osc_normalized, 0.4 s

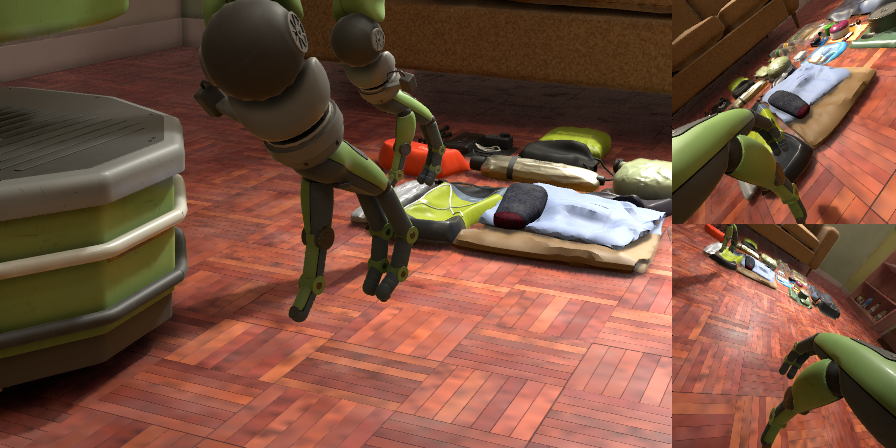R 620 -201 210, 1 0 -100, 44 90 0, 77, tips 15 -4 144, 23 87 144, 6 88 144. L 441 560 118, 0 0 -100, -41 -91 0, 75, tips 15 4 144, 23 -86 144, 6 -86 143. Camera 948 -1071 552, -34 89 -29, 93 37 3

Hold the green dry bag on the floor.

[-0.041, -0.109, -0.021, 0.001, 0.010, 0.112, -0.30, 0.000, 0.000, 0.000, 0.000, 0.000, 0.000, 0.000, 0.000, 0.000, 0.041, 0.173, -0.085, 0.006, 0.000, 0.407, -0.26, 0.000, 0.000, 0.000, 0.000, 0.000, 0.000, 0.000, 0.000, 0.000]
